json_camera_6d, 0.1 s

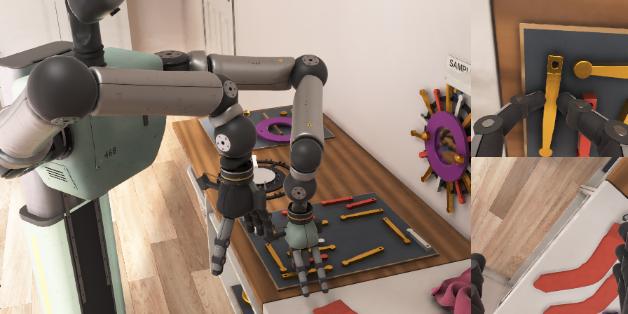R 9 172 1186, 4 90 43, 56 -38 74, 126, tips 0 -75 145, 23 74 147, 0 74 147, -23 74 147. L 159 278 1511, 5 91 41, -25 -39 88, 9, tips 0 16 145, 23 -102 130, 0 -11 147, -23 -102 129. Base. Camera 939, -4 -90 -43
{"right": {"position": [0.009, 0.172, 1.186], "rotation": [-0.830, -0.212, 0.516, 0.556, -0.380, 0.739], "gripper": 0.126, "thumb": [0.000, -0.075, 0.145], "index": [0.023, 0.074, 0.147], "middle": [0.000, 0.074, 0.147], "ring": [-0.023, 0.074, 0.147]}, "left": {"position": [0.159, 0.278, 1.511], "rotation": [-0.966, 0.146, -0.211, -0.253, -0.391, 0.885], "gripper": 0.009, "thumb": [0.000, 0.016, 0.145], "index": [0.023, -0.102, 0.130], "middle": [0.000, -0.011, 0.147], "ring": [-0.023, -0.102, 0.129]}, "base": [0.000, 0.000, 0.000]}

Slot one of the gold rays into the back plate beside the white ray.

{"right": {"position": [0.009, 0.172, 1.186], "rotation": [-0.830, -0.211, 0.516, 0.556, -0.381, 0.739], "gripper": 0.126, "thumb": [0.000, -0.075, 0.145], "index": [0.023, 0.074, 0.147], "middle": [0.000, 0.074, 0.147], "ring": [-0.023, 0.074, 0.147]}, "left": {"position": [0.159, 0.279, 1.511], "rotation": [-0.966, 0.146, -0.212, -0.253, -0.389, 0.886], "gripper": 0.000, "thumb": [0.000, 0.000, 0.138], "index": [0.023, -0.096, 0.135], "middle": [0.000, 0.013, 0.134], "ring": [-0.023, -0.096, 0.134]}, "base": [0.000, 0.000, 0.000]}
